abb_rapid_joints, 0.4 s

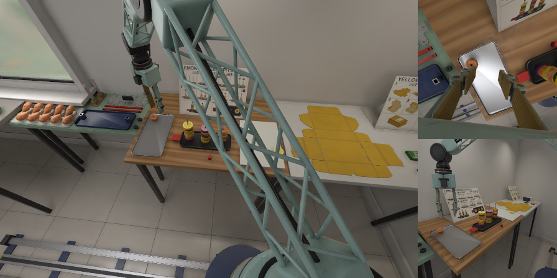R joints -39 55 72 0 55 71, 775 595 144, -2 -2 -100, -53 -85 3, 65. Torso joints 163. Camera 55 218 786, 62 7 -78, 11 -99 0
MoveAbsJ [-38.7,55.0,71.7,-0.3,54.8,71.0], vmax, fine, tool0;
g_MoveTo 64.5;
Set_torso [162.9];

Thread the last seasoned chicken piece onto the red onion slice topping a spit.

MoveAbsJ [-39.8,61.3,63.4,-0.1,55.2,72.0], vmax, fine, tool0;
